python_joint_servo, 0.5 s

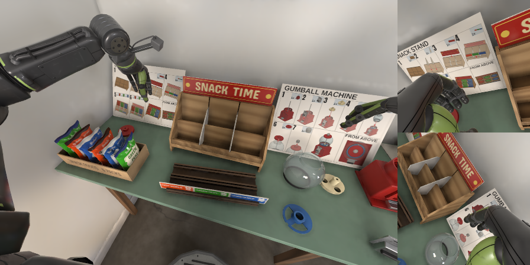R joints 111 85 -77 120 -77 81 -169, 378 -323 337, 0 1 -100, 89 46 0, 96, tips 15 -12 123, 21 106 124, 4 106 125, -13 107 122, -28 104 102. L joints 106 51 -91 91 77 -83 57, 560 276 281, -11 -8 -99, -96 -26 13, 40, tips 15 -19 124, 21 -74 125, 4 -74 125, -12 -75 122, -28 -77 109. Torso joints 461. Base. Head 9 45. Camera 103 12 582, 70 11 -71, 16 -99 0
right.servo_j([1.933, 1.491, -1.343, 2.090, -1.346, 1.417, -2.942])
right.gripper.move(0.096)
right.move_thumb(0.015, -0.012, 0.123)
right.move_index(0.021, 0.106, 0.124)
right.move_middle(0.004, 0.106, 0.125)
right.move_ring(-0.013, 0.107, 0.122)
right.move_little(-0.028, 0.104, 0.102)
left.servo_j([1.845, 0.894, -1.580, 1.596, 1.346, -1.440, 0.995])
left.gripper.move(0.040)
left.move_thumb(0.015, -0.019, 0.124)
left.move_index(0.021, -0.074, 0.125)
left.move_middle(0.004, -0.074, 0.125)
left.move_ring(-0.012, -0.075, 0.122)
left.move_little(-0.028, -0.077, 0.109)
torso.move(0.461)
base.move(0.000, 0.000, 0.000)
head.move(0.158, 0.787)

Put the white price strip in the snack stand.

right.servo_j([1.932, 1.490, -1.343, 2.089, -1.347, 1.417, -2.942])
left.servo_j([1.773, 0.888, -1.624, 1.992, 1.208, -1.405, 1.292])
left.move_thumb(0.015, -0.020, 0.124)
left.move_index(0.022, -0.074, 0.125)
left.move_ring(-0.012, -0.074, 0.122)
left.move_little(-0.028, -0.076, 0.109)
